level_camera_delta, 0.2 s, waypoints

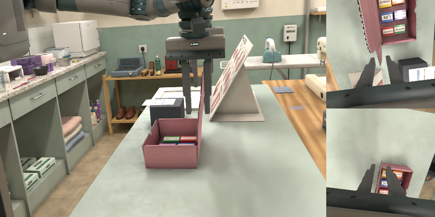R 66 232 756, 0 100 -1, -99 0 16, 32. L 108 232 1023, 0 100 0, -99 0 16, 32. Base. Camera 406, -2 29 96, 100 7 0

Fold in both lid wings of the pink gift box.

R499520499500499500500 L500520501500500500500 B500499500
